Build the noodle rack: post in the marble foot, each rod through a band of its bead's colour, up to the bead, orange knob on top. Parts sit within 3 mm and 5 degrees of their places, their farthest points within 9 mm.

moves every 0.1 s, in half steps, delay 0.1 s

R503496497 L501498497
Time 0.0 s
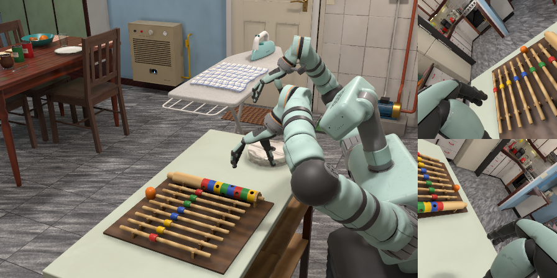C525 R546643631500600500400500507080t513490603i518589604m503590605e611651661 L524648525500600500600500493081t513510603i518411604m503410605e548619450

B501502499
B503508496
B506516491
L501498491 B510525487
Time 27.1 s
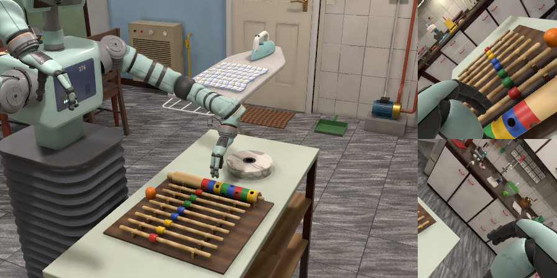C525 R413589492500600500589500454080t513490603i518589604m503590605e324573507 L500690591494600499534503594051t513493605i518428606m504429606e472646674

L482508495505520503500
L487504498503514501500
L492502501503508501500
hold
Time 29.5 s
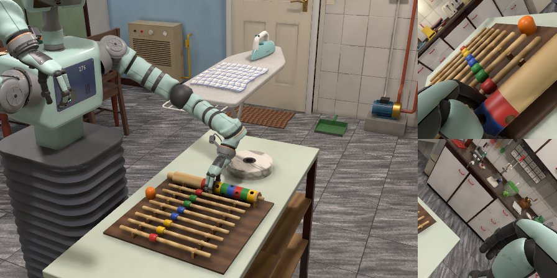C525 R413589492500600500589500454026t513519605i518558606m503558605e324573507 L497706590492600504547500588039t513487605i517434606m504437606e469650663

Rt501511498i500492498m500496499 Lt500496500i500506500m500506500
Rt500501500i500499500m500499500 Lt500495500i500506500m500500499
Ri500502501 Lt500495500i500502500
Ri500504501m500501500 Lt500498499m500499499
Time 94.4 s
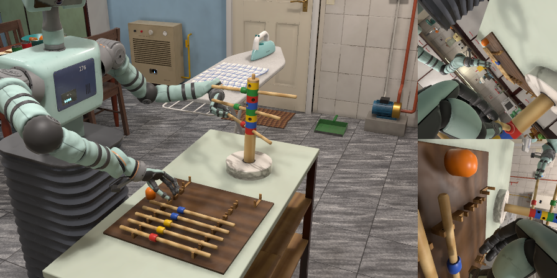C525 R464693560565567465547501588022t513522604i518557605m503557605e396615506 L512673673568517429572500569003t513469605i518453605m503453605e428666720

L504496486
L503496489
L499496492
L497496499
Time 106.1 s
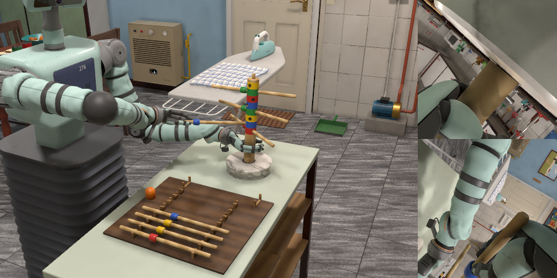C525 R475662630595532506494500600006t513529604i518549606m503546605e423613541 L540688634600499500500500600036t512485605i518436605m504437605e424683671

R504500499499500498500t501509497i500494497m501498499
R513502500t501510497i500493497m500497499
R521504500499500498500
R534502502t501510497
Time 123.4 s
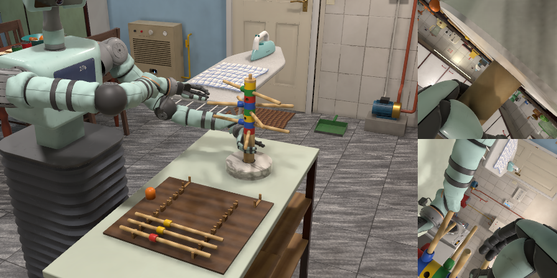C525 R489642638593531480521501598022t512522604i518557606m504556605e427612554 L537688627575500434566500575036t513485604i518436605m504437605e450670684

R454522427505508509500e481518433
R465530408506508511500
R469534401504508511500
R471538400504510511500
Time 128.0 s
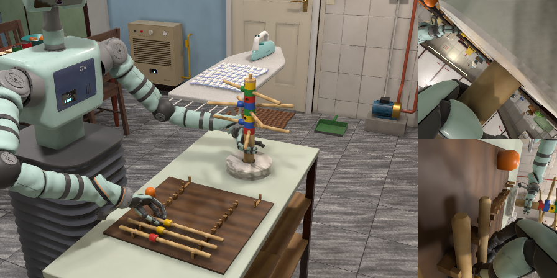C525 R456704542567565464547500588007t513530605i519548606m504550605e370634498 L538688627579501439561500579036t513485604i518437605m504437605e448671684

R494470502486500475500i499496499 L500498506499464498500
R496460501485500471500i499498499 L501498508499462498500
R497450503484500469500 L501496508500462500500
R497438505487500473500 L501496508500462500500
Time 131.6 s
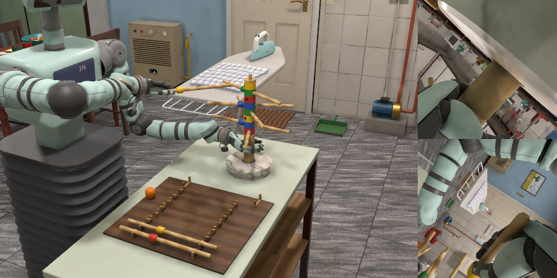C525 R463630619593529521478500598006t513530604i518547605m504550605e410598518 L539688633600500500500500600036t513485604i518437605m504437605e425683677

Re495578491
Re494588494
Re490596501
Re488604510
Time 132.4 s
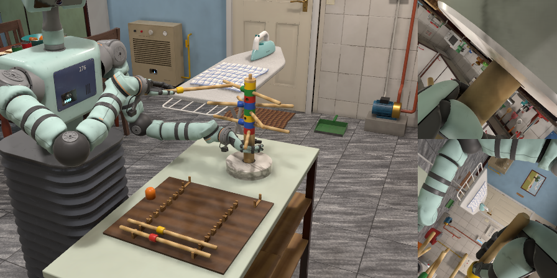C525 R463630619593530521478500597006t513530604i518547605m504550605e406634521 L539688633600500500500500600036t513485604i518437605m504437605e426683677

hold
hold
R506496498m500498499
R516498497
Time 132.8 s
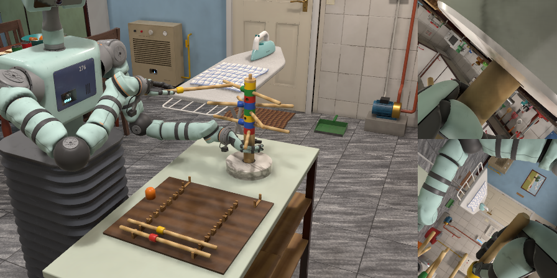C525 R463630619593530521478500597006t513530604i518547605m504550605e406637522 L539688633600500500500500600036t513485604i518437605m504437605e426683677

R527498498
R533498498
R532498501
R523498501
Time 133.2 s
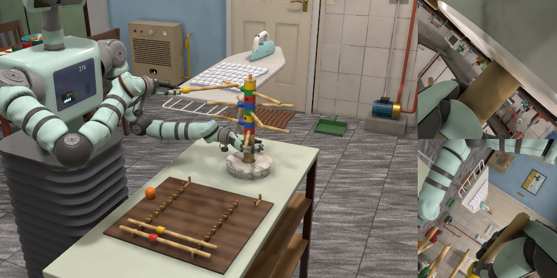C525 R469630618593529521478500597006t513530604i518547605m504549605e407634522 L539688633600500500500500600036t513485604i518437605m504437605e426683677

R518498503
R513498502
R509496501
R504496501
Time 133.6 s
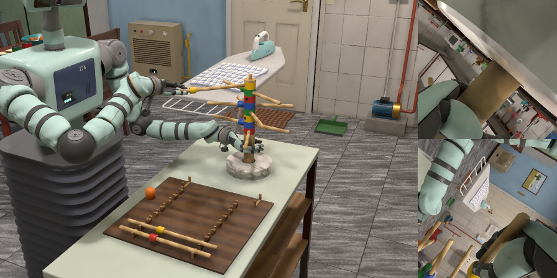C525 R474630619593530521478500597006t513530604i518547605m504549605e409632524 L539688633600500500500500600036t513485604i518437605m504437605e426683677

hold
hold
R498498501t499506498m500498499
R503498503t500510496i499494498m500496498
R508496506500502500500t501514495i499492497m500495498
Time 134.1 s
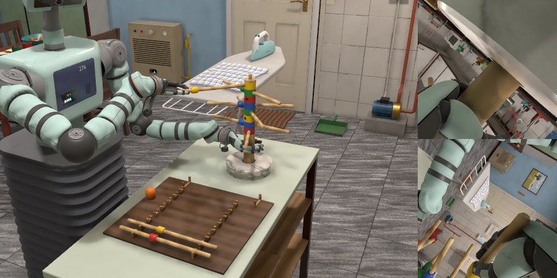C525 R475630619593530521478500597005t512530604i518547605m504549605e410632524 L539688633600500500500500600036t513485604i518437605m504437605e426683677

R515496508
R524496511500502500500m501494498
R535496510
R541498510499500503500
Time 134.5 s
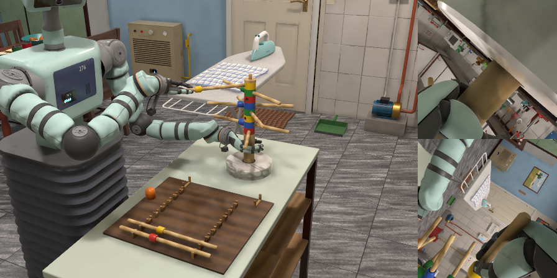C525 R480630621593530520479500598003t512532604i518546605m503549605e412631527 L539688633600500500500500600036t513485604i518437605m504437605e426683677

R545498511
R547496510501500502500e523478526
R545498511499500503500t500509496i500495498m500495498
R545498511t500503499i500498499m500498499
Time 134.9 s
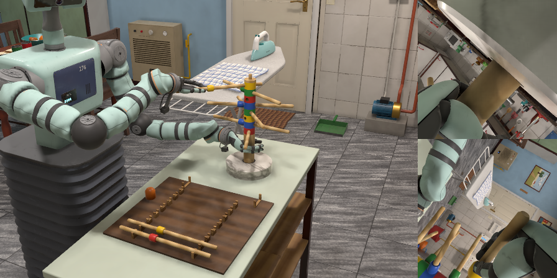C525 R490630623593532520479500598003t512532604i518546605m504549605e417625531 L539688633600500500500500600036t513485604i518437605m504437605e426683677

R545496511t500499500i500501500m500501500
R547496510t500499500i500502500m500502500
R545496511t500498500i500502500m500502500
R545496511i500502500
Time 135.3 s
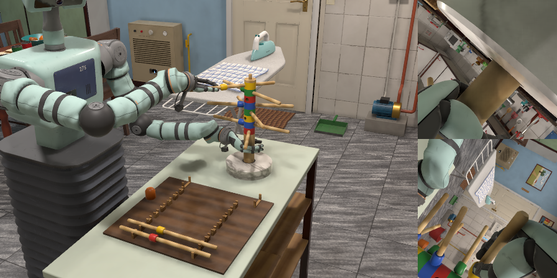C525 R501631626592533520479501598006t512530604i518547605m504551605e421618538 L539688633600500500500500600036t513485604i518437605m504437605e426683677

R545496509m500501500
R540496508
R534496508500502500500m500499500
R526496504
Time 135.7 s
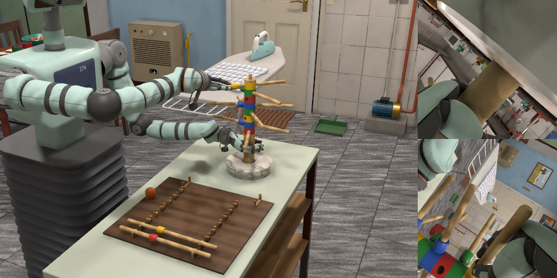C525 R513631628592533520479501598009t512528604i518549605m504552605e425614548 L539688633600500500500500600036t513485604i518437605m504437605e425683677

R518498503
R511498501
R504498501
R500496500
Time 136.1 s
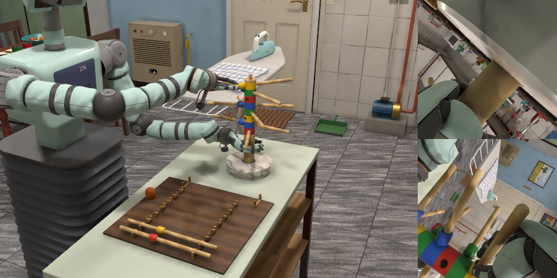C525 R517631629592533519479501598009t512528604i518549605m504552605e426616552 L539688633600500500500500600036t513485604i518437605m504437605e425683677

hold
hold
hold
hold
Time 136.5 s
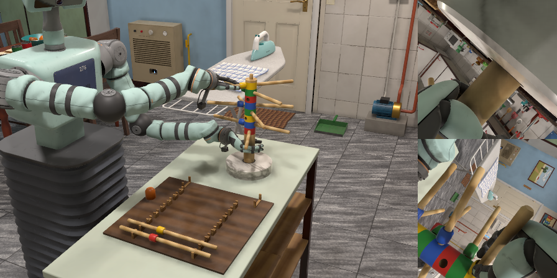C525 R518631629593533519480501598009t512528604i518549605m504551605e426616553 L539688633600500500500500600036t513485604i518437605m504437605e426683677

Rm501499500
hold
hold
R495496497t500495500i500506500m500505500 Le507496508
R491494499t500493500i500507500m500506499 L500496500t500498500i500503500m500503500
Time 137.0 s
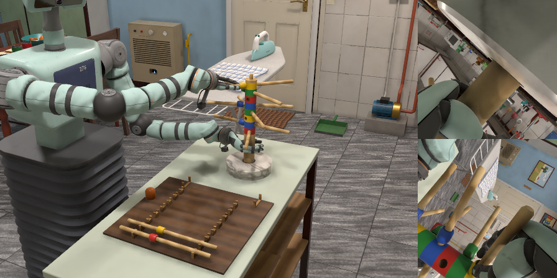C525 R518631629593533519480501598009t512528604i518549605m505551605e426616553 L539688633600500500500500600036t513485604i518437605m504437605e426683677

R482488497t500495500m499505500 L503496501t500496500i500505500m500505500e511496513
R468482493 Lm500505500e511496513
R448476487i500502501 Lt500496500i500499500m500505500
R428474485 L498494501500498500500t500496500m500505500
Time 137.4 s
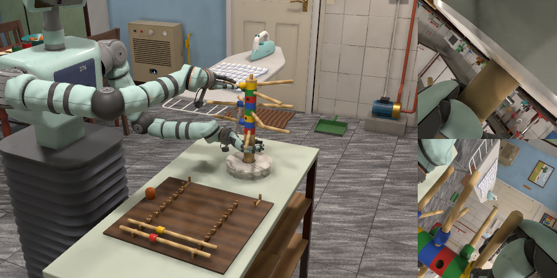C525 R513628628593533519480501598021t512522604i518556605m504557605e425609545 L540688633600500500500500600028t513482604i518440605m504441605e427682680

R410480482501498502500 Lm500505500
R402484474501500502500 Lt500496500m500505500
R411494459501506504500 Lt500496500m500505500
R426510444502510506500 Lt500496500m500505500
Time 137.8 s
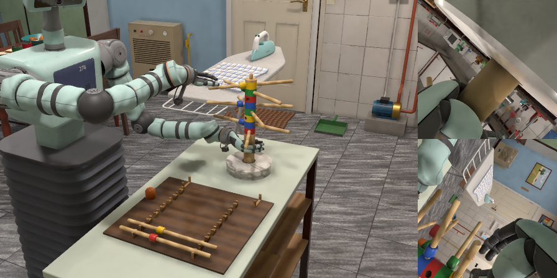C525 R497625624592533519480501598022t512522604i518557606m504557605e420611534 L540688633600500501499500600024t513478604i518438605m504447605e427683680

R444530430501514508500 Lt500497500m500506500
R460544418501518510500 Lt500497500m500506500
R466552412502520512500 Lt500497500m500506500
R465556410502520512500e438550448 Lt500496500m500503499
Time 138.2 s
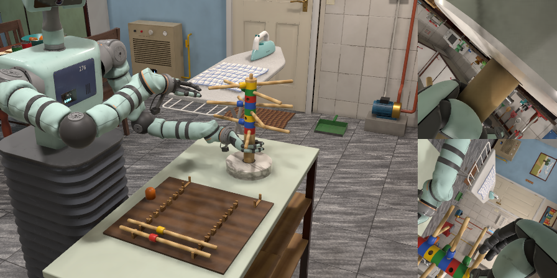C525 R484633607592539508492498600022t512522604i518557606m504557605e407624517 L540687633600500501499500600015t513474604i518438605m504454606e427682680

R464556413502520512500 Lm500500499
R465558415502520512500 L498496501500502500500t500496500
R465560417500520513500 L497496499500506500500t500496500
R466560418500520513500 L497496497500512500500t500498500
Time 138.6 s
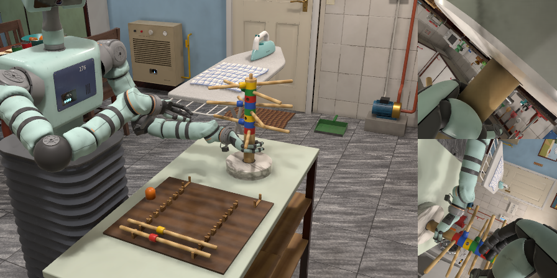C525 R477644590589546497505497600022t512522604i518557606m504557605e396631510 L540687633600500500500500600011t513470604i518438605m504455605e427682680

R464560419501518510500 L496498495500522500500t501489495i499509498m500504498
R462562420501518510500 L498498492500528500500t503476488i499518495m500509495
R463564422502518512500 L498496492500534500500t504469481i499524492m501512493
R463564422502518512500 L495496491500536500500t503475485i500516494m501511494
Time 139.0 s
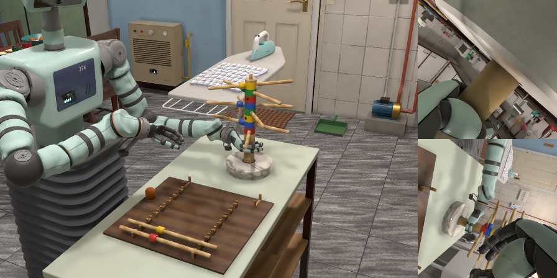C525 R469658572583553485519497598022t512522604i518557606m504557605e380637502 L540688632599500485515500599000t514462601i517446604m503458603e430681683

R463564422501518510500 L495496491498538501500t502480488i500510496
R461564424499518511500 L495496491498538501500t503482490m501505498
R460566427499518511500 L494496494500538500500
R458566427501518510500 L492496494500538500500
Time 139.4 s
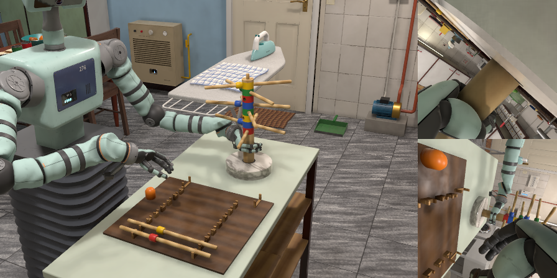C525 R461673554576560475533498595022t512522604i518557606m504557605e364639498 L539688629591500459541500591000t514458599i517451602m504462601e439677685

R461564430501516508500 L492498494500534500500
R466558437501514508500 L494500495500532500500e545472484
R473544454500512506500 L495504497500524500500
R482528470499508504500 L495506497500516500500
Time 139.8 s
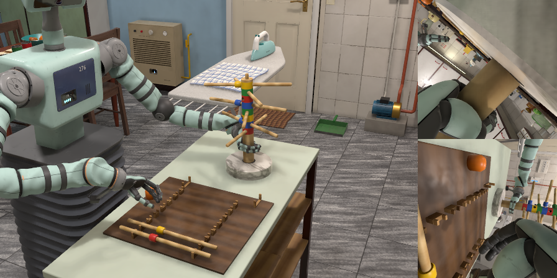C525 R453688538568566467544500590022t512522604i518557606m504557605e352641497 L538687627577500437563500577000t515458599i518451602m505462601e449671685

R491512486 Le514490483
L496502501
L496500501
R499496503 L497498503t501482490i499510497m499506497e499504490
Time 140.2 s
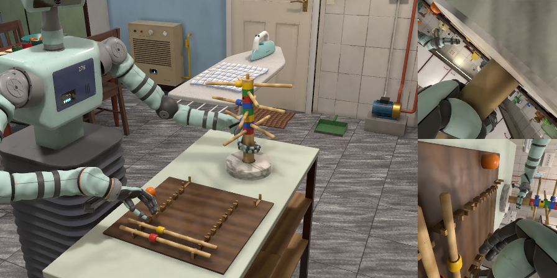C525 R450692534566567465547501588022t512522604i518557606m504557605e349641498 L537688626573500432568500573000t515458599i518451602m505462601e452668682

hold
L496496501
Lt501482490i500511495
hold
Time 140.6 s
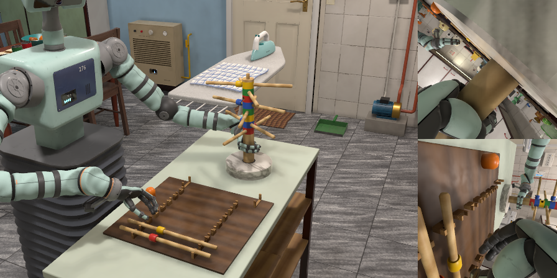C525 R451692534565567465547501588022t512522604i518557606m504557605e349641498 L538688626573500432568500573000t514458599i517451602m504463601e452669681

hold
hold
R499498503
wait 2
Lt501483491
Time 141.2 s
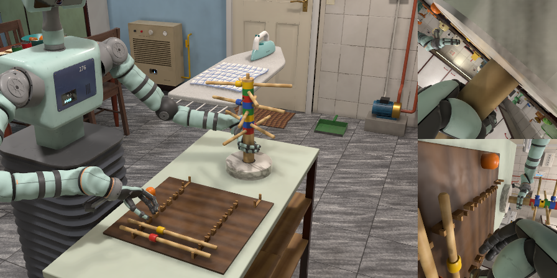C525 R451692534565567465547501588022t512522604i518557606m504557605e349641498 L538688626573500432568500573000t514458599i517451602m504463601e451669681

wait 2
R500506500 L496498501t499488495i500506498m500501500
R500516500502500499500 L498500501t498495499i500501500m500499501
R500528500 L498502501t497501501i501498501m500497502
R501538497 L497504499t497503502i501497502m500497502
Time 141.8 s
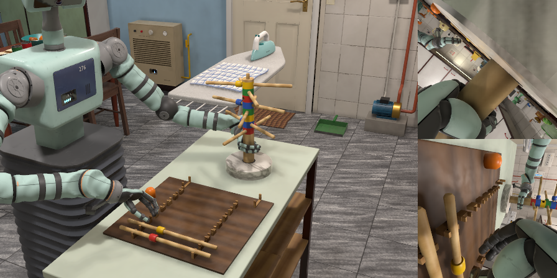C525 R451695534566567465547500588022t512522604i518557606m504557605e350642498 L538688626573500432568500573000t513460600i517450602m504462602e452669681

R503538497 L499504498t498504502i501496501
R502532499t501502500i500495499m500498500 L499500498t499502501
R500522500t501504500i500493499m500496500 L498496501t500499500i500501499m500500499
R501510502502500499500i500494500m500496501 L498494501t500498499i499503499
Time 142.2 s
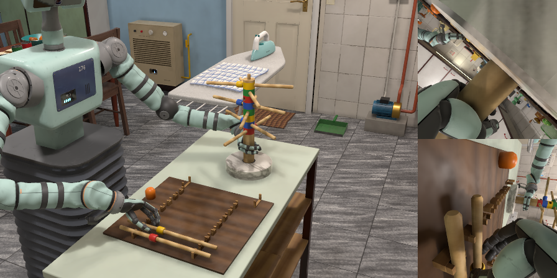C525 R451704534566567465547500588019t513523604i518554605m504556605e350647500 L538688626573501431569500573000t513464602i518445604m504459603e452669681

Ri500496500m500495500 L498494501t500499499i499501500m500500499
R498498501t500503501i500495500m500495500 Lt500500499m500499500
Ri500499500m500494500 Lt500501500i500498500m500498500
Rt500503501m500499500 Lt499508501i500494501m500492501
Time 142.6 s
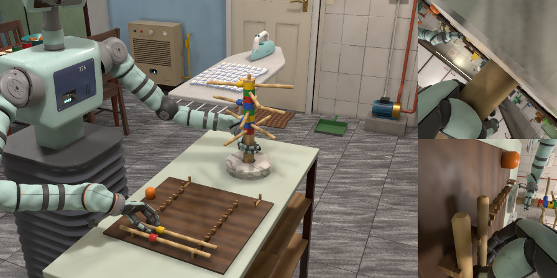C525 R452705534566567466547499588010t513527605i518550606m504550606e351648501 L538688626573500432568500573000t514463601i517445603m504458602e452669681

Rt500505500 Lt499520503i501484502m500479502
R497496499t500506499 Lt499524502i500481501m500478502
R498492501496500495500t500507499 Lt500515502i500485500m500486501
R498486501494500487500t500504499i499495499m500497499 Lt500506501i500497500m500495501
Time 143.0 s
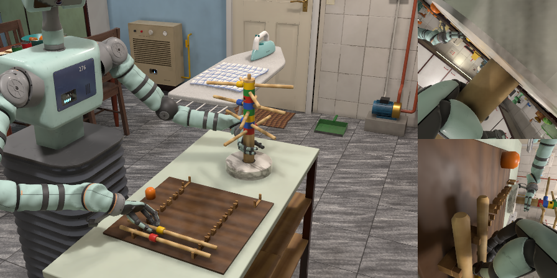C525 R452704534566567466547499588008t513531605i518551606m504551606e350648501 L538688626573500432568500573036t513482604i518429605m504438604e452669681

R497480503490500480500t500504498i499494498m500496498 Li500504501
R495470504485500473500 Li500506500
R495458504484500469500t500505498i500496499m500497499 Li500506500
R497448503484500469500i500498499 L498496501i500505500
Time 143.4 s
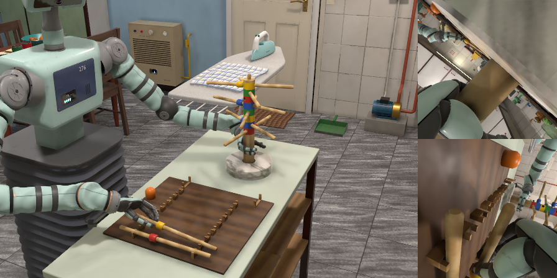C525 R452699534576552461546499589006t513530604i517548605m503550605e344654505 L538688626573500431569500573039t513485604i518431605m504436605e452669681

R497436505485500473500 L496496501i500505500
R498430515488498476500 L495496504i500503500
R499434536493490483500
R500442561494484489500 L495496506
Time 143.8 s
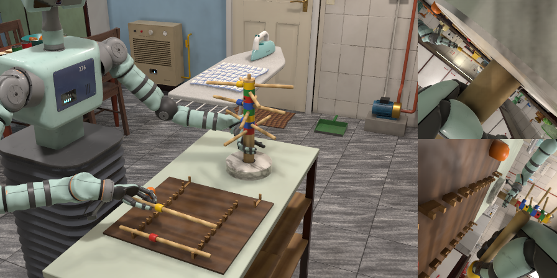C525 R452685536584533458545499589005t513531604i518548605m503550605e337658509 L537687626573500431569500573036t513485605i518436605m504436605e451669681

R501454582496478493500
R501460596499472496500
R499462603500470500500
R495464604500470500500
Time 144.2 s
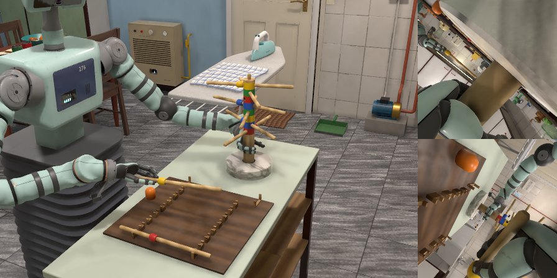C525 R452675555592529473528500596005t513531604i518548605m503550605e343657507 L537687627573500432568500573036t513485605i518436605m504436605e451670682

R493462603500468500500
R490462602500468500500
R488462602500468500500
R488464602500470500500e576492508
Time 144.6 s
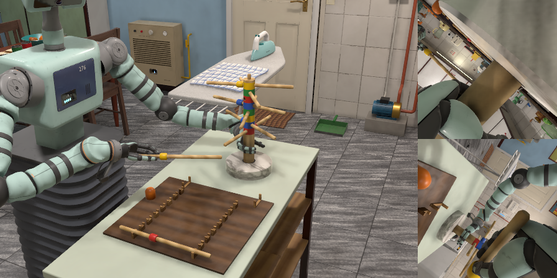C525 R451666581596528497503500600005t513531604i518548605m503550605e360654506 L537687627573500432568500573036t513485605i518436605m504436605e451670682

R495468602500474500500e581502523
R505474601501478502500e587510536
R521484600501486502500
R534492600500494500500
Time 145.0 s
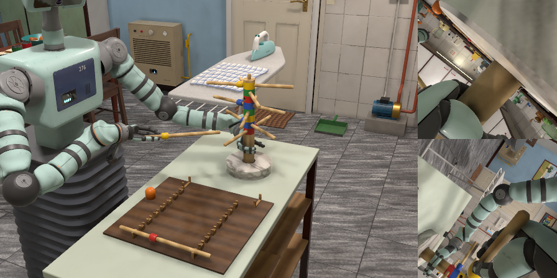C525 R452661601595529511489500599005t513531604i518548605m503550605e373655511 L537687627573500432568500573036t513485605i518436605m504436605e451670682

R539496597
R538496589
R529496566
R517498541
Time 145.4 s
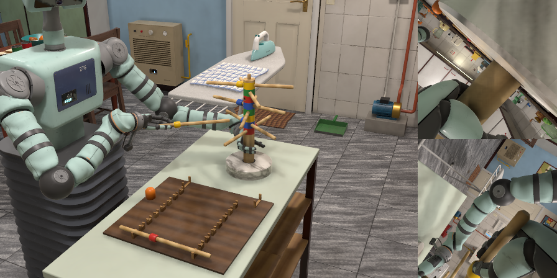C525 R461661623595529512487501599005t513531604i518548605m503550605e392662531 L537688627573500432568500573036t513485605i518436605m504436605e451670682

R506498519
hold
hold
hold
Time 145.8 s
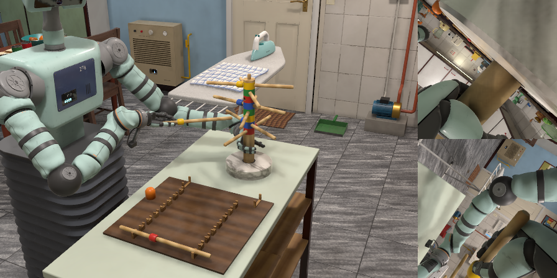C525 R462661626595529512487501599005t513531604i518548605m503550605e394663534 L537687627573500432568500573036t513485605i518436605m504436605e451670682

hold
hold
R499496496
hold
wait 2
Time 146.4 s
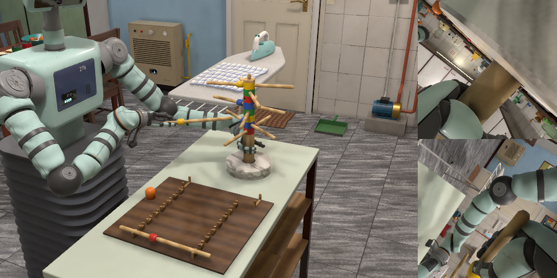C525 R462661625595529512487500599005t513531604i518548605m503550605e394662533 L537687627573500431569500573036t513485605i518436605m504436605e451670682

R506498498
R515498500
R525498498
R531496499
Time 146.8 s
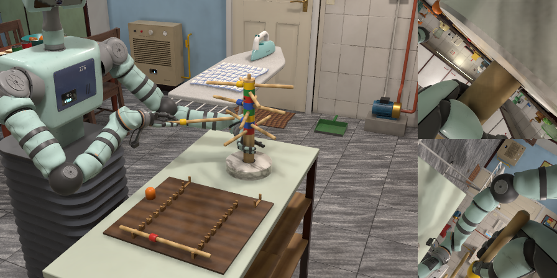C525 R465661625595529512487500599005t513531604i518548605m503550605e395662533 L537687627573500432568500573036t513485605i518436605m504436605e451670682

R529496499
R523496501
R517496501
R513498500
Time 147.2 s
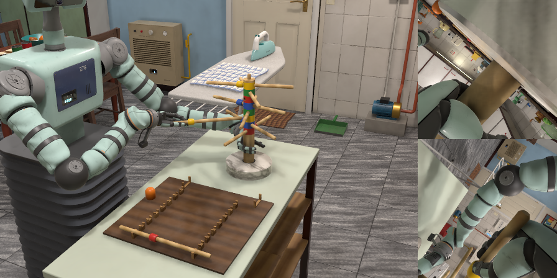C525 R472661625595529512487500599005t513531604i518548605m503550605e399658534 L537687627573500432568500573036t513485605i518436605m504436605e451670682

R508498499t499505499i500498500
R504498499
R500496500
hold
